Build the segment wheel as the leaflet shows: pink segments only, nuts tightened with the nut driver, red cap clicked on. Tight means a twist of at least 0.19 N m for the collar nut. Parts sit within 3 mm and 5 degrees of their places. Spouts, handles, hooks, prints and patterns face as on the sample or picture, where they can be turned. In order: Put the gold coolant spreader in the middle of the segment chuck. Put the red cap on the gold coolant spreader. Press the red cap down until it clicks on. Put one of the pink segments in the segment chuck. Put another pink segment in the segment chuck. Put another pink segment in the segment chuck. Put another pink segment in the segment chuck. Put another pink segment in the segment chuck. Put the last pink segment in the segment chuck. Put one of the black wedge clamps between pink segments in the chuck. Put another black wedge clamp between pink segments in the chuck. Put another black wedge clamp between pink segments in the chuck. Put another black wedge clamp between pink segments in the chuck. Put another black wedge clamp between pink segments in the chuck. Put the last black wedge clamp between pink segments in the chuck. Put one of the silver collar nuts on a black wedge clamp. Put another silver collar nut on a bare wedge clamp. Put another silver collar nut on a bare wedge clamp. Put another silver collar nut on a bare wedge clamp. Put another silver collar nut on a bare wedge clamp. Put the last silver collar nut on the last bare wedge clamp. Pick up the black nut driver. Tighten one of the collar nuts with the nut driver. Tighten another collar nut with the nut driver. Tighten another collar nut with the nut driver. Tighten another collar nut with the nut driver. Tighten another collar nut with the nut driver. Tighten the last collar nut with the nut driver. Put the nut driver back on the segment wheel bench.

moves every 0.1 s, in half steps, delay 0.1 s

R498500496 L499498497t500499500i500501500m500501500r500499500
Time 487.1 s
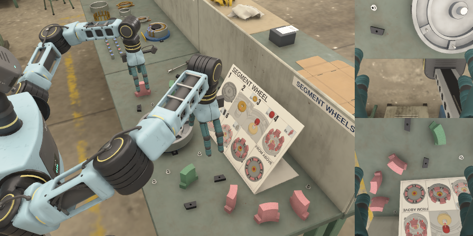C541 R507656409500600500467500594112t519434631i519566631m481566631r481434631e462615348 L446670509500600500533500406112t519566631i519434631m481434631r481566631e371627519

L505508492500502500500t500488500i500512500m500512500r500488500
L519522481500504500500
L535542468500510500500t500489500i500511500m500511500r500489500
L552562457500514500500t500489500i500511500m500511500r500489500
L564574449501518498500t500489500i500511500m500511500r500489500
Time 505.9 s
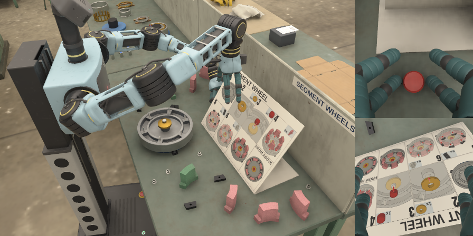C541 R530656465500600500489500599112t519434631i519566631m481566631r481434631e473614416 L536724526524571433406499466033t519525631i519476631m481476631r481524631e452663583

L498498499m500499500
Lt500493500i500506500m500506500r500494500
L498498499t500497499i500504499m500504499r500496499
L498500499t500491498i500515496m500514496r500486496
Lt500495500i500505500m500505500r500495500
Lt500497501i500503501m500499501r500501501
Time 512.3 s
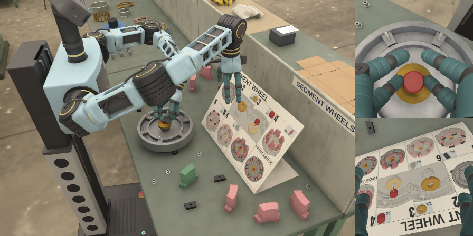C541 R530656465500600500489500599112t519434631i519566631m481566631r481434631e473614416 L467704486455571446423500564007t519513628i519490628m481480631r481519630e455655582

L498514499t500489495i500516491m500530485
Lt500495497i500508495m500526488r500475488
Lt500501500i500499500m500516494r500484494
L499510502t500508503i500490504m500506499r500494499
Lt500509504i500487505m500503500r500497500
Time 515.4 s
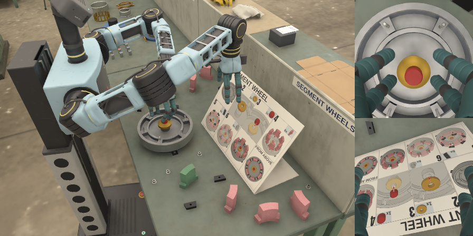C541 R530656465500600500489500599112t519434631i519566631m481566631r481434631e473615416 L466699485479594474424500564042t519529632i519471631m481470631r481529631e460637572

Lt500494500i500505500m500505500r500495500
hold
Lt500494500i500505500m500505500r500495500
Lt500494500i500505500m500505500r500495500
Lt500494500i500505500m500505500r500495500
Lt500494500i500505500m500505500r500495500
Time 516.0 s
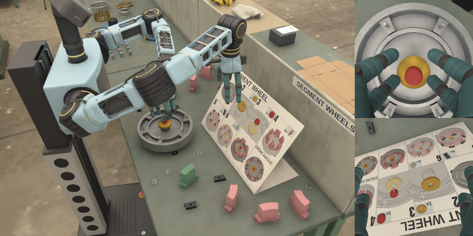C541 R530656465500600500489500599112t519434631i519566631m481566631r481434631e473615416 L466699485479594474424500564030t519522632i519476631m481476631r481524631e460637572

Lt500494500i500505500m500505500r500495500
Lt500494500i500505500m500505500r500495500
Lt500494500i500505500m500505500r500495500
Lt500495500i500505500m500505500r500495500
Li500505500m500505500r500495500
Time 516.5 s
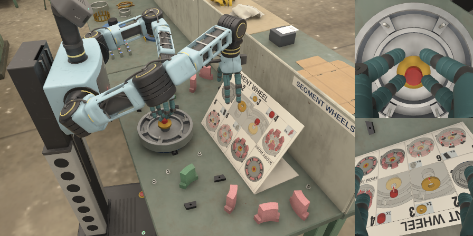C541 R530656465500600500489500599112t519434631i519566631m481566631r481434631e473615416 L466699485479594474424500564014t518513632i519483631m481483631r481517631e460637572

Li500505500m500505500r500495500
Lt500497499i500504499m500504499r500496499
Lt500496498i500505498m500505498r500495498
Lt500501500i500502500m500502500r500498500
Lt500502500
hold
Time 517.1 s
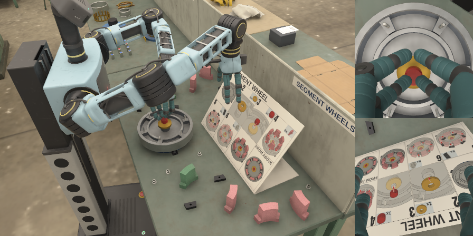C541 R530656465500600500489500599112t519434631i519566631m481566631r481434631e473615416 L466699485479594474424500564002t518508631i519491630m481490630r481509630e460637572

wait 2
L497504501
L498508499
L498512499
L498512499
L497512501
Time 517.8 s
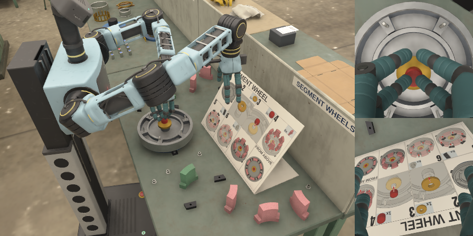C541 R530656465500600500489500599112t519434631i519566631m481566631r481434631e473615416 L466700484478594474424500564003t518510631i519490631m481490631r481510631e461638572

L497512501
L497514501
L498516499
L498520499
L498524499
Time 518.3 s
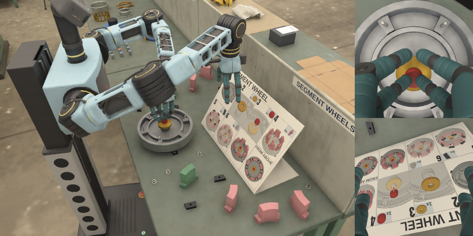C541 R530656465500600500489500599112t519434631i519566631m481566631r481434631e473615416 L466701484479594475424501564003t518510631i519490631m481490631r481510631e461639572

L497526501r500501501
L497530501
L499528502
Lm500500502
L502500501500500500500r500501502
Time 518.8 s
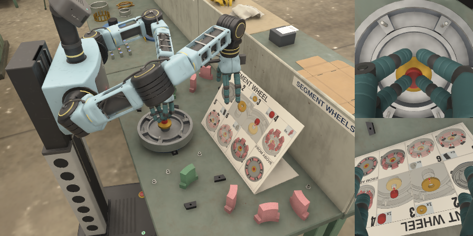C541 R530656465500600500489500599112t519434631i519566631m481566631r481434631e473615416 L466702484480595475424501564003t518510631i519490631m481490630r481510630e461639572

L501500503499500502500
Lr500500502
Lr500500502
Lm500498501
L497504501m500498501r500500501
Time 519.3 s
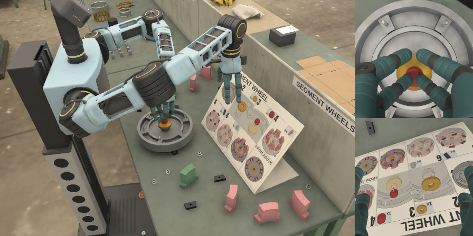C541 R530656465500600500489500599112t519434631i519566631m481566631r481434631e473615416 L466701484480595475424500564003t518510631i519490631m481491631r481510632e461639572

R498500499t500503500i500497500m500497500r500503500 Lt500503500i500496500m500495501r500504501
R500500483500502500500t500512500i500488500m500488500r500512500 L497506501499500502500t500515500i500485500m500481500r500518500
R502502460500504500500 Lt500518500i500482500m500474499r500525500
R507502428500506500500t500511500i500489500m500489500r500511500 Lt500514500m500478499r500527499
R508502401500510500500t500511499i500490499m500490499r500510499 L496500499m500492499r500511499
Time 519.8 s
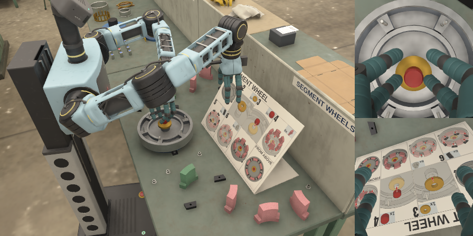C541 R531656462500600500490500600094t519445631i519556632m481556632r481444632e473615414 L466702485479594475424500564031t519524631i519477631m481473632r481525632e461639572

R510504378500514500500t500511500i500489500m500489500r500511500 L496496499m500501500r500500499
R511506364500516500500t500511500i500489500m500489500r500511500 L498492499m500504500r500495500
R512510366500516500500t500511500i500488500m500488500r500512500 L505486517501498498500
R510514376500516500500t500505500i500491500m500491500r500509500 L515480541503494499500
R509520397500514500500t500504500i500496500m500496500r500504500 L526478575504490495500
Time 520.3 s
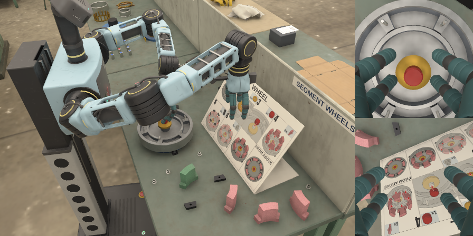C541 R534658438500600501499499600063t519461631i519541631m481541631r481459631e470616400 L467701486479595475423500564040t519528631i519472631m481471631r481529631e460639573

R506524417i500498500m500498500r500502500 L539478605506486494500
R503520446498506499500t500505499i500495499m500495499r500505499 L549482630509480493500e436486583
Rt500501500i500498500m500498500r500502500 L555484647513476492500
L558488657516474491500
L560492660518472492500
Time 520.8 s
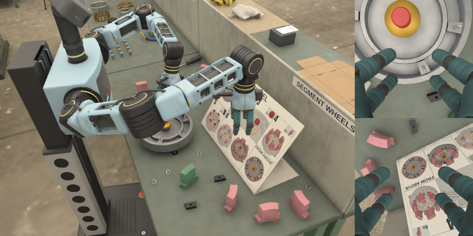C541 R535661425500600500505500600054t519465631i519535631m481535631r481465631e467619391 L476697507486596477416501555040t519528631i519472631m481471631r481528631e451637586

L561496662518470492500
L561498662520470492500e436500549
L561502662520470492500e443500539
L561504662520470492500e453502530
L560510658519472494500e465504521
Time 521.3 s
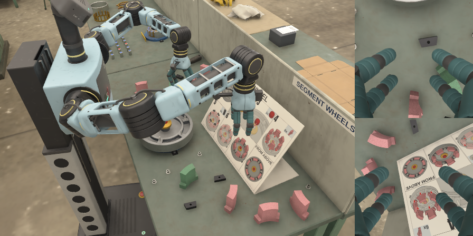C541 R535661425500600500505500600056t519464631i519536631m481536631r481464631e467619391 L488697538495599486407500537040t519528631i519472631m481471631r481528631e437637598

L558514653519474494500
R498500499 L552520638517476495500
L544524620514480497500
L535532593511486498500
L524536568510490497500
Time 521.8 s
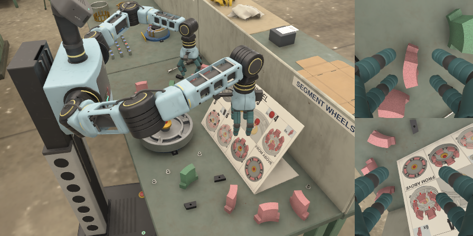C541 R535661425500600500505500600056t519464631i519536631m481536631r481464631e467619391 L499700566499600495402500522040t519528631i519472631m481471631r481528631e431639602

L515530541507494498500
L507518522
hold
hold
hold
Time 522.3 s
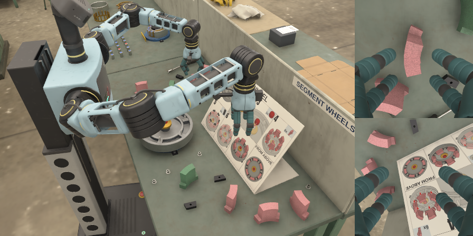C541 R535661425500600500505500600056t519464631i519536631m481536631r481464631e467619391 L502705573499600499402500518040t519528631i519472631m481471631r481528631e431640602

hold
hold
hold
R494498498
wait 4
L499510502
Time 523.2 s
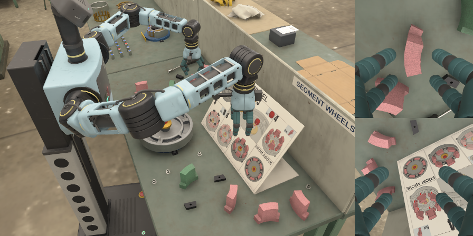C541 R535661425500600500505500600056t519464631i519536631m481536631r481464631e467619391 L502705573499600499402500518040t519528631i519472631m481471631r481528631e431640602

L499522504503500499500
L499532504503502499500
L499538504
L499540504
L499538502
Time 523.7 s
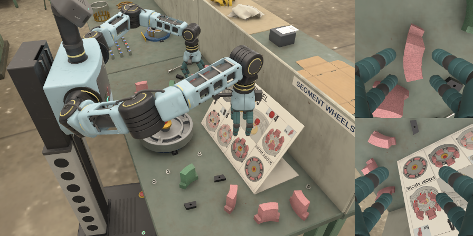C541 R535661425500600500505500600056t519464631i519536631m481536631r481464631e467619391 L502710574500600500402500519040t519528631i519472631m481471631r481528631e432642602

L497532501
L498522499
L498512499
hold
hold
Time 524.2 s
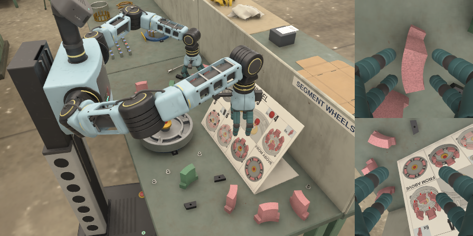C541 R535661425500600500505500600056t519464631i519536631m481536631r481464631e467619391 L502715574500600500402500519040t519528631i519472631m481471631r481528631e432644602

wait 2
L498500499t500488500i500512500m500512500r500488500
hold
L498502499t500488500i500512500m500513500r500488500
Lt500497499i500505498m500505498r500495498
Lt500489495i500519492m500518492r500482492
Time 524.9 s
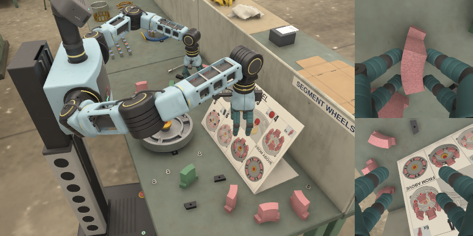C541 R535661425500600500505500600056t519464631i519536631m481536631r481464631e467619391 L502716574500600500402500519021t518518631i519481632m481481632r481519632e432644602

L498500499t500480489i500532482m500531482r500468482
Lt500476487i500536478m500536478r500464478
Li500536478
hold
L496494499
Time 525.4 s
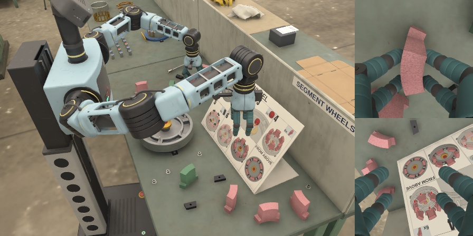C541 R535661425500600500505500600056t519464631i519536631m481536631r481464631e467619391 L502716574500600500402500519017t518516629i519483630m481483630r481517630e432644602

L494474494500504500500e501484498
Re502496505 L490452481500510500500
L478434454500524500500
L465424426500538500500
L451424395500554500500
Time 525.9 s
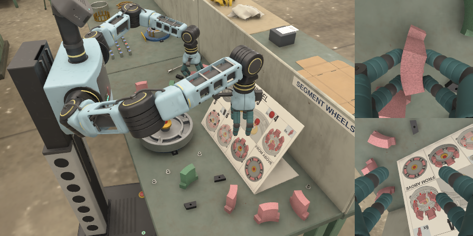C541 R535661425500600500505500600056t519464631i519536631m481536631r481464631e466619391 L500709570500600500403500526017t518516629i519483630m481483630r481517630e432641602

L442426377500566500500
L436432364500576500500
L432438359500582500500
L431442356499588502500
L429446353499590502500
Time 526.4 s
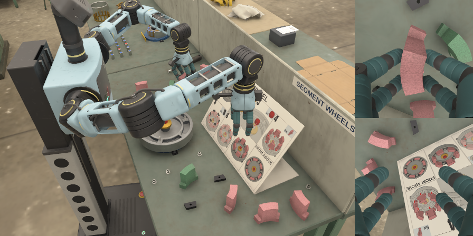C541 R535661425500600500505500600056t519464631i519536631m481536631r481464631e466619391 L490696546501600500425500566017t518516629i519483630m481483630r481517630e434636600

L428450351499594502500e565466445
L428454351499594502500e571464432
L426458350500596500500e573462420
L426462350499596502500e576466408
L427468348499594502500e576470395
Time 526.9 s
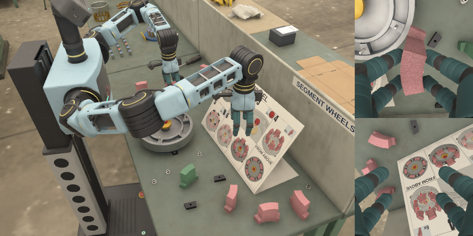C541 R535661425500600500505500600056t519464631i519536631m481536631r481464631e466619391 L477687517500600501478499598017t518516629i519483630m481483630r481517630e446630589

L425472348499592502500e574474382
L426478346497588501500e568480371
L425486348497584501500e560486362
L428500353497576501500e550496361
L432516363497566501500e540506366
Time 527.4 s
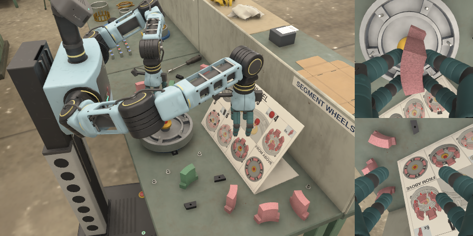C541 R535661425500600500505500600056t519464631i519536631m481536631r481464631e466619391 L463683488500600501537499593017t518516629i519482630m481483630r481517630e460624567

L445540393497554501500e529520389
L461558424497540501500e520528420
L477566458497526501500
L486562480
L492542493
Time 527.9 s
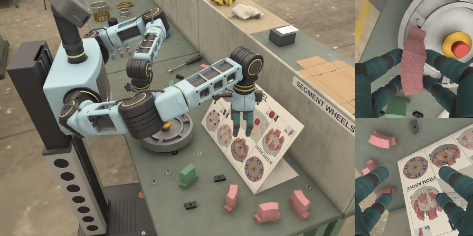C541 R535661424500600500505500600056t519464631i519536631m481536631r481464631e466619391 L455691471500600501563499578017t518516629i519482630m481483630r481517630e466627546

Lt500478489i500536477
L496508501498500499500
hold
hold
L499498502
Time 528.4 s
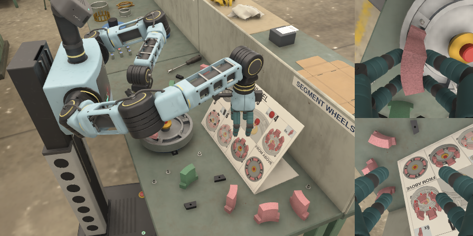C541 R535661424500600500505500600056t519464631i519536631m481536631r481464631e466619391 L454696470500600500564500577017t518516629i519483630m481483630r481517630e466629545

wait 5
L499500504
L499504504
L499508504497502501500
L499510504
L497510503
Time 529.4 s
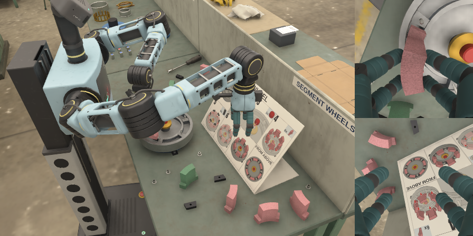C541 R535661425500600500505500600056t519464631i519536631m481536631r481464631e466619391 L455697470500600500565501576017t518516629i519483630m481483630r481517630e467630545

L497512503497500501500
L497512503
L497512501
L499512502
L497512501
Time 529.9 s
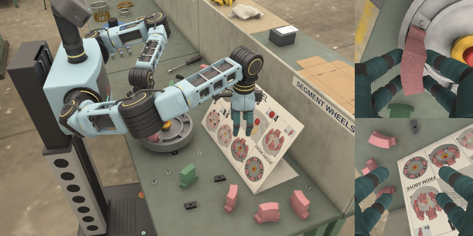C541 R535661425500600500505500600056t519464631i519536631m481536631r481464631e466619391 L455699470499600498565502576017t518516629i519483630m481483630r481517630e467632546

L497512501
L497512501
L497512501
L499512504
L497512503
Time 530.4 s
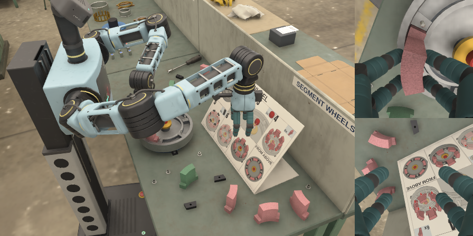C541 R535661425500600500505500600056t519464631i519536631m481536631r481464631e466619391 L455702470499600498565502576017t518516629i519483630m481483630r481517630e467633545

L497512503t501478490i499536477m499536478r499465479
L497512501
L497512501
hold
L497504501
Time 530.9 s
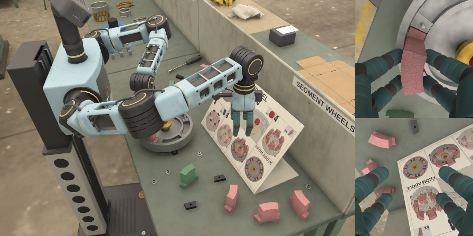C541 R535661425500600500505500600056t519464631i519536631m481536631r481464631e466619391 L455705470499600498565502576017t519516630i519483630m481483630r481517630e467634545

L499504502
L499498502
hold
hold
hold
hold
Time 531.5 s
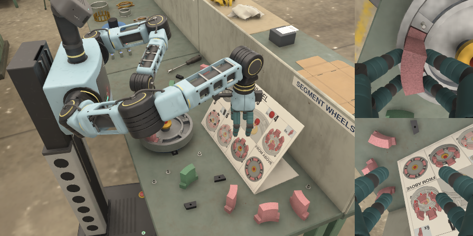C541 R535662425500600500505500600056t519464631i519536631m481536631r481464631e467619391 L455705470499600498565502576017t519516630i519483630m481483630r481517630e467635545

hold
R493520489500486500500 Lt500481492i499532482m499531482r499470483
R489544477500470500500 L499502502t500492497i500515494m500514494r500486495
R484572460500446500500 L497500501t500501500i500499500m500499500r500501500
R480590448500428500500 Lt500503500i500497500m500497500r500503500
R479600441500412500500 L497496501t500504500i500496500m500496500r500505500
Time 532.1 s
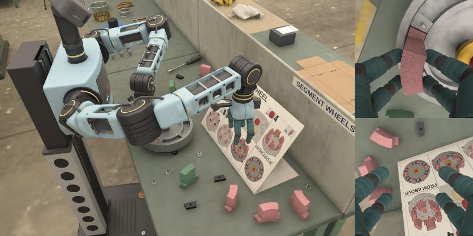C541 R533669421500600500487500599056t519464631i519536631m481536631r481464631e465621387 L455705470499600498565502576021t518518630i519481631m481481631r481518630e467635545

R479606439500402500500 L499490504t500511500i500490500m500489500r500511500
R477606439500396500500 L499470504t500511501i500490500r500511500
R477606439500396500500 L500446511500496500500t500508501r500508500
R476602442498404499500 L503428539500486500500r500503501
R478596448499416497500e477534468 L510420574502472501500i500499500
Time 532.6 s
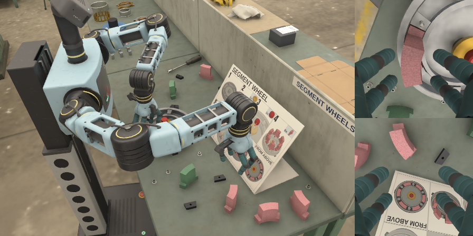C541 R530690408499600501429499571056t519464631i519536631m481536631r481464631e461631377 L455700471499600498564502577043t518530631i519470631m481471631r481530630e467633546

R482582455501432498500 L517422612502460501500
R485564465500450500500 L520428639502450501500
R489542477500468500500 L523440655503442499500e432478654
L524448664503436499500e413486654
L525456666504434499500e400496649
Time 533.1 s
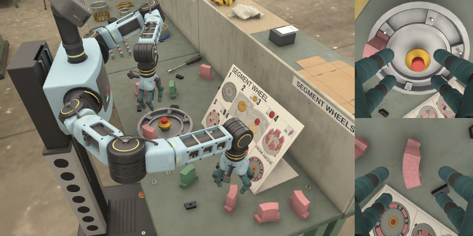C541 R527704401499600501408499538056t519464631i519536631m481536631r481464631e457637372 L459686494500600498539502592044t518530631i519470631m481470631r481530631e460627568

L525464668504432501500e385508642
L525472668504434501500
L523480666504436501500
L520490656504444501500
L518502640504452501500
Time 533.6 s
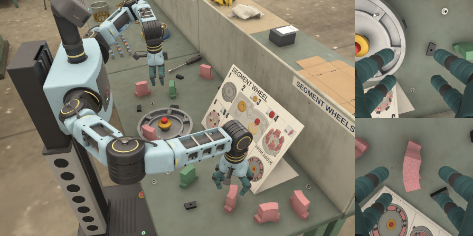C541 R527704400500600501407499537056t519464631i519536631m481536631r481464631e457637372 L465680526500600499496501600044t518530631i519470631m481470631r481530631e438629595

L514518614502462501500
L511530587502472501500
L506528555502482501500
hold
hold
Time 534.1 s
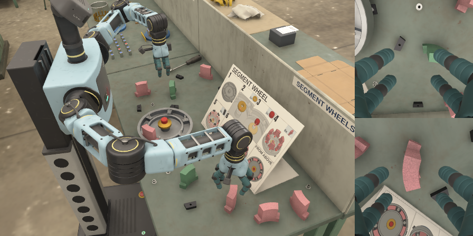C541 R527704400500600500407500537056t519464631i519536631m481536631r481464631e457637372 L467683544499600499475501597044t518530631i519470631m481470631r481530631e422636605

L499502504503498499500
hold
hold
R498510499t500505500i500495500m500495500r500505500
R500522500
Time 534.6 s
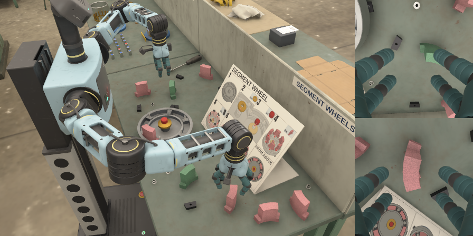C541 R527704400500600500407500537056t519464631i519536631m481536631r481464631e457637372 L468684545500600500474500596044t518530631i519470631m481470631r481530631e421637606

R500534500t500505500i500495500m500495500r500505500
R503540499t500505500i500495500m500495500r500505500
R501542498t500504499i500494499m500494499r500506499
R500540500t500502500i500497500m500497500r500503500
R497532501t500504499i500494499m500494499r500506499
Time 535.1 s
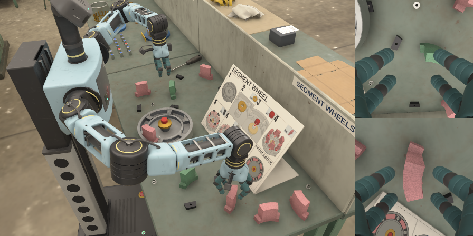C541 R528711400500600500407499537040t519472631i519528631m481528631r481472631e458639372 L468684545500600500474500596044t518530631i519470631m481470631r481530631e421637606

R497524501t500500501i500501500m500501500r500499500
Ri500501500m500501500r500499500
Rt500499500
hold
hold
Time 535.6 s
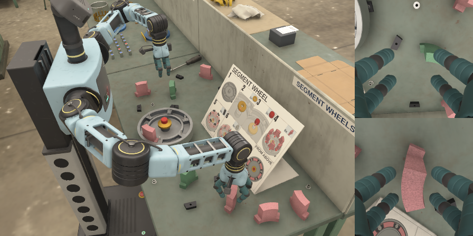C541 R528715400500600500407500537039t519472631i519528631m481528631r481472631e458641373 L468684545500600500474500596044t518530631i519470631m481470631r481530631e421637606

hold
R497500501t500505500i500494500m500494500r500506500
R498502499t500511500i500488500m500488500r500512500
Rt500511500
Rt500506500i500494500m500494500r500506500
Rt500507498i500489496m500489496r500511496
Rt500516492i500474487m500474487r500526487
Rt500525487i500462477m500463477r500537477
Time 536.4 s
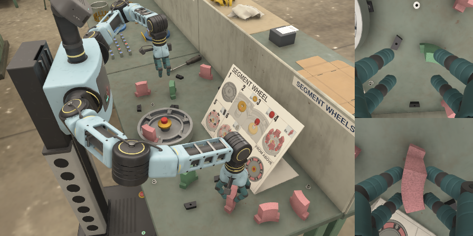C541 R528716400500600500407500537021t519482631i519519631m481519631r481481631e458641373 L468684545500600500474500596044t518530631i519470631m481470631r481530631e421637606

R497498501
hold
R497494503
R495474507
R492448516
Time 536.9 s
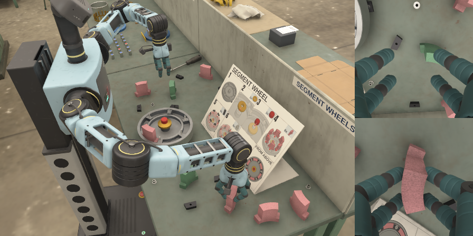C541 R528716400500600500407500537018t519484630i519517630m481517630r481483630e458641373 L468684545500600500474500596044t518530631i519470631m481470631r481530631e421637606

R480426544498496499500
R465414574
R451412606500492500500e503462510
R443416624500492500500e509460516
R438422637500490500500e516458525
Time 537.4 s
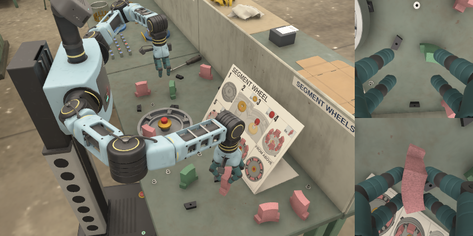C541 R523702412500600500406500534018t519484630i519517630m481517630r481483630e457637372 L468684545500600500474500596044t518530631i519470631m481470631r481530631e421637606

R433428644500490500500e527460537
R432434648499488502500e532460546
R431438651501488503500e539460557
R430446653501488503500e543460569
R429452655502490501500e544460578
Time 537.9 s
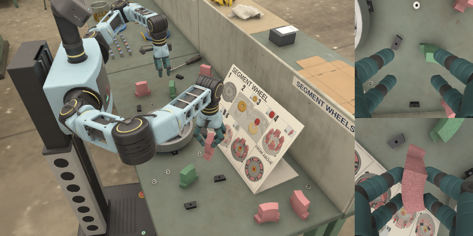C541 R511689440501600499404501527018t519484630i519517630m481517630r481483630e462629379 L468684545500600500474500596044t518530631i519470631m481470631r481530631e421637606

R427460656502490501500e546462591
R427470656502490501500e544464601
R428486653502490501500
R433506644502490501500
R445534616
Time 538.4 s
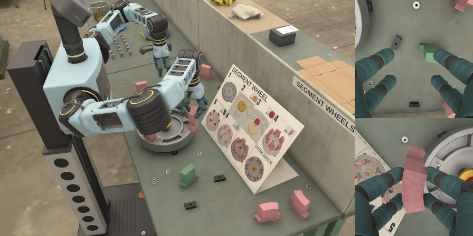C541 R498683470501600499402501521018t519484630i519517630m481517630r481483630e470621396 L468684546500600500474500596044t518530631i519470631m481470631r481530631e421637606

R459558583502494501500
R474568548
R486564522
R493544508
R496524501
